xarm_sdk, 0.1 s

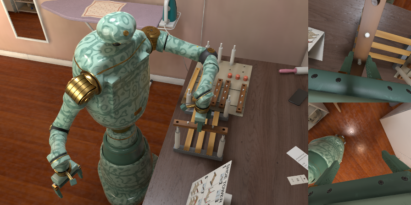R 139 -479 120, 0 0 -100, 0 -100 0, 110. L 471 82 216, 0 1 -100, -38 93 1, 31. Base. Camera 888 -794 1305, -45 56 -70, 80 60 -3
right.set_servo_cartesian([139.2, -479.4, 120.0, -180.0, 0.1, 0.0])
right.set_gripper_position(850)
left.set_servo_cartesian([471.0, 81.5, 215.7, 179.7, 0.2, -157.8])
left.set_gripper_position(240)
base.move(0.0, 0.0, 0.0)

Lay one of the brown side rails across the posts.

right.set_servo_cartesian([138.9, -478.9, 120.3, -180.0, 0.0, 0.0])
left.set_servo_cartesian([477.2, 75.1, 214.4, 180.3, 0.3, -159.0])
left.set_gripper_position(164)
